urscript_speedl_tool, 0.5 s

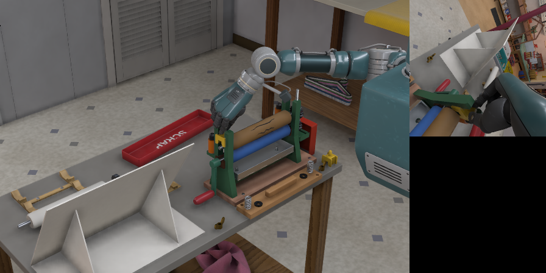R 48 892 1535, -24 91 35, -69 9 -72, 1, tips 15 33 125, 16 54 126, 6 44 68, -10 41 61, -21 40 55. Base. Camera 1116, 0 51 86, 100 1 0

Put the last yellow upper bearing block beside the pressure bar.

speedl(in_tool([-0.023, -0.008, -0.133, 0.00, 0.00, 0.00]), a=5)
rq_move(255)
set_thumb([0.000, 0.000, 0.000])
set_index([0.000, 0.000, 0.000])
set_middle([0.000, 0.000, 0.000])
set_ring([0.000, 0.000, 0.000])
set_little([0.000, 0.000, 0.000])
set_base([0.000, 0.000, -0.002])
